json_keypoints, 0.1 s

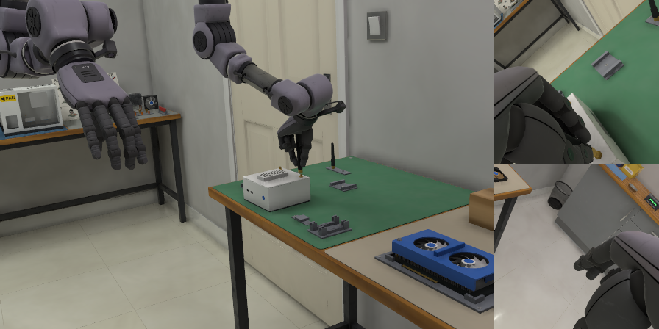R 400 -300 303, 0 0 -100, 100 0 0, 96, tips 15 -12 123, 26 105 124, 5 106 125, -16 106 122, -40 102 103. L 196 335 113, 0 -1 -100, 94 -34 0, 4, tips 15 -37 125, 21 -55 125, 5 -57 126, -12 -43 55, -28 -40 51. Base. Camera 1097 -656 475, -72 64 -26, 68 73 -7
{"right": {"points": [400.0, -300.0, 422.9, 342.1, -300.0, 302.9, 458.1, -299.9, 302.9], "thumb": [15.0, -12.1, 123.1], "index": [25.9, 105.4, 124.4], "middle": [5.0, 106.3, 125.3], "ring": [-16.1, 106.2, 121.7], "little": [-39.7, 102.0, 103.2]}, "left": {"points": [196.3, 335.6, 233.5, 207.1, 330.9, 113.5, 184.9, 339.0, 113.5], "thumb": [15.4, -37.2, 124.7], "index": [21.1, -54.7, 125.3], "middle": [5.0, -57.0, 125.8], "ring": [-11.8, -42.6, 55.5], "little": [-27.8, -40.2, 50.6]}, "base": [0.0, 0.0, 0.000]}

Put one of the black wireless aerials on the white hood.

{"right": {"points": [400.0, -300.0, 422.9, 342.1, -300.0, 302.9, 458.1, -299.9, 303.0], "thumb": [15.0, -12.0, 123.1]}, "left": {"points": [201.3, 335.9, 231.4, 207.2, 332.6, 111.1, 188.1, 339.7, 111.7], "thumb": [15.8, -50.0, 120.3], "index": [21.1, -49.2, 123.3], "middle": [5.0, -48.6, 121.9], "ring": [-11.6, -42.4, 55.8], "little": [-27.5, -39.9, 50.8]}}
